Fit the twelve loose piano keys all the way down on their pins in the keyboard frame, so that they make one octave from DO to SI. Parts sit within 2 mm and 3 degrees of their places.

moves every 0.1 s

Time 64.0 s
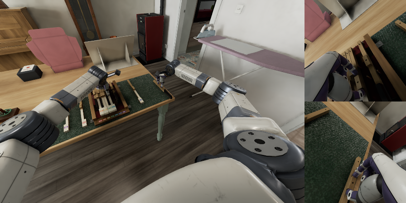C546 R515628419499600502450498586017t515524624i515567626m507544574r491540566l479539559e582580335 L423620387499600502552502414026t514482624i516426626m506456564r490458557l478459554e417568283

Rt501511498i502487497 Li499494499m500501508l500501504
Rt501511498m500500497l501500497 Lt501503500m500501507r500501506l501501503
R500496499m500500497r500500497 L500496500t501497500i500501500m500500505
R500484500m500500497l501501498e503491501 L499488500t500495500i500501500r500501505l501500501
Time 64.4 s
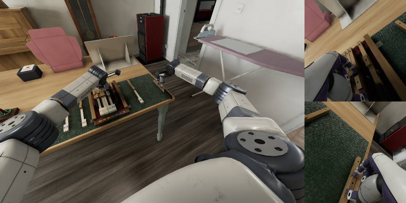C546 R515627418499600502450498586016t515524624i516566626m507544570r491540562l479540556e582579335 L423620386499600502552502414031t515486624i515423625m506457573r490459564l479461558e417568283

R497467500m500500497r499500497l500500498 L493482495r500500502l500500501
R492454498 L482482486m500500501r500500502l500500501
R478456494m500500497r500500497l500500498 L471487478
R462469491 L465494475e460497478
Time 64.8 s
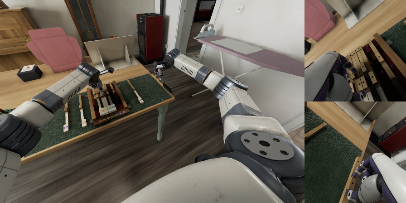C546 R509611417499600502450498586016t515524624i516566626m507544567r490540559l479540554e581574337 L415613380499600502552503414028t515483624i515424625m506457574r490460566l478461559e408566279

R449485489m500500497r500501498l500501498 L464499474
R444495488 L463501474499501500500
R443499488i501489497m500500497r499501499l500501498e463501511 L464500473
R443500487500501500500e461500510 L464500473500502500500
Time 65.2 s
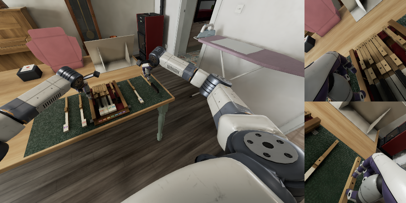C546 R487609412499600502450498586016t515524624i515566626m507544564r490541557l478541552e568574342 L400613369499600502551502414028t515483624i515424625m506457574r490460566l478461559e393566268

R443499487m500501498r500501499l500501499e458499509 L464500473
R443500487 L464501474499501499500
R444500487 L465500474499501499500
R444500487500501500500r500501499 L466501475
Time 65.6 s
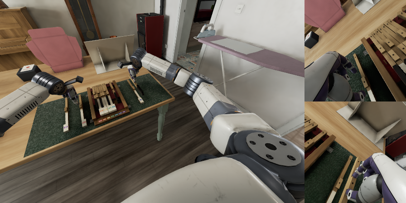C546 R464609407499600502450498587017t515524624i515566625m507545562r490542557l478542551e550574344 L386613358499600501549502413028t515483624i515424625m506457574r490460566l478461559e382567256

R444500487 L470503477500501500500e482498474
R442500487 L474506481
R444500488 L482508487
R443500487 L491511493
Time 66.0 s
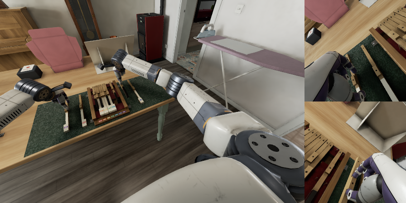C546 R441609401499600501451498587017t515524624i515566625m507545562r490542556l478542551e530573343 L377616352499600502548502413028t515483624i515424625m506457574r490460566l478461559e377567247

R447501488 L497509498
R453502489500501500500 L499505500
R463505491
R476509494
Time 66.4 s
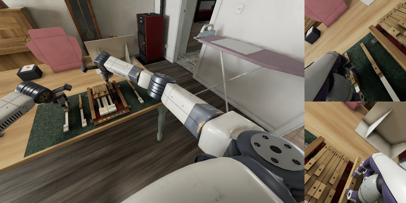C546 R423610397499600501452499588017t515524624i515566625m507545562r490542556l478542551e510570337 L377618351499600501549501413028t515483624i515424625m506457574r490460566l478461559e377568246

R489509498
R497506500
hold
hold
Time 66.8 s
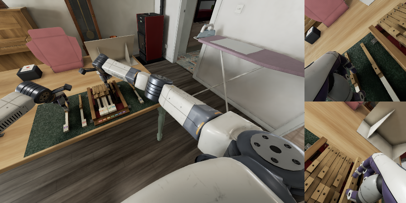C546 R421612397499600501452498588017t515524624i515566625m507545562r490542556l478542551e506570335 L376618351499600501549502413028t515483624i515424625m506457574r490460566l478461559e377568246

hold
Rr500501500l501500502
R500500500
hold
Rl501500502
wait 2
Rl501500502
hold
